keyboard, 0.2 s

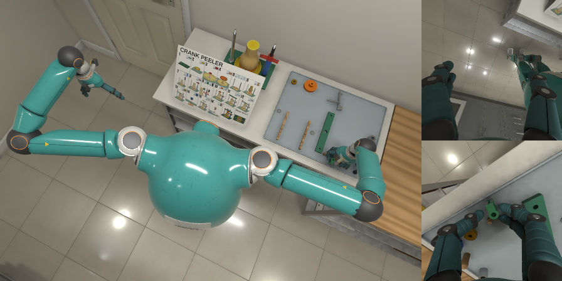R 601 1100 247, -1 100 0, -61 -1 79, 26, tips 0 -22 145, 12 21 147, -12 21 147. L -441 854 469, 0 100 0, 99 0 -16, 126, tips 0 75 145, 12 -74 147, -12 -74 147. Base. Camera 1131, 0 95 30, 100 0 0

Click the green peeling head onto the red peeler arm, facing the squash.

R> x8 thumb 0 2 0 index 0 -3 0 middle 0 -3 0
